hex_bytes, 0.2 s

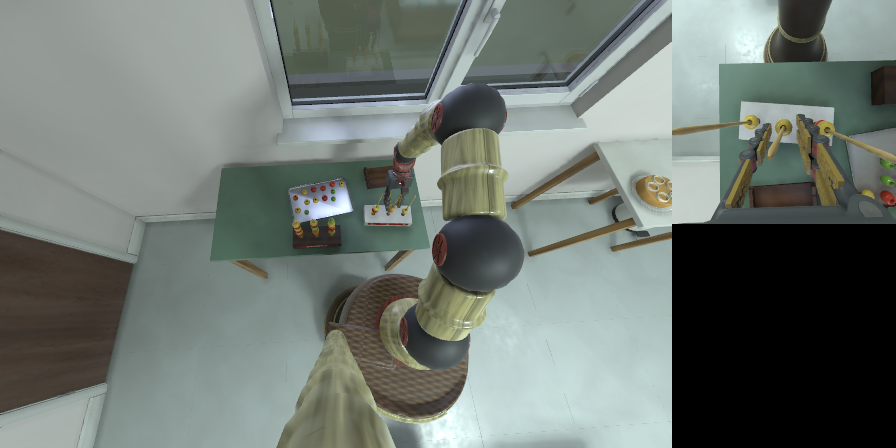R 250 944 453, 3 96 -26, -100 1 -9, 41. Base. Camera 1083, 0 93 36, 100 0 0

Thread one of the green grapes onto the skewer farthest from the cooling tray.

8508076B7800800800B12800800800
